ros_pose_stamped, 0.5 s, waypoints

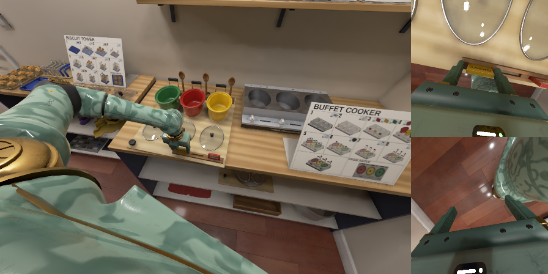R 84 -324 558, -26 0 -97, -1 100 0, 110. L 394 342 892, 12 4 -99, 29 -96 0, 68. Base. Head 30 50. Camera 105 39 1461, 56 32 -77, 50 -87 0
right_pose: {position: {x: 0.0835, y: -0.3237, z: 0.5577}, orientation: {x: 0.005, y: -0.992, z: 0.000, w: 0.129}}
right_gripper: {position: 0.1100}
left_pose: {position: {x: 0.3944, y: 0.3422, z: 0.8921}, orientation: {x: -0.987, y: -0.147, z: -0.062, w: 0.011}}
left_gripper: {position: 0.0678}
base: {forward: 0.0000, left: 0.0000, turn_left: 0.000}
head: {pan: 0.525, tilt: 0.873}

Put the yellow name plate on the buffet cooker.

right_pose: {position: {x: 0.0837, y: -0.3237, z: 0.5576}, orientation: {x: 0.005, y: -0.992, z: 0.000, w: 0.129}}
left_pose: {position: {x: 0.3971, y: 0.3427, z: 0.8905}, orientation: {x: -0.984, y: -0.149, z: 0.098, w: -0.010}}
base: {forward: -0.0001, left: 0.0001, turn_left: 0.000}
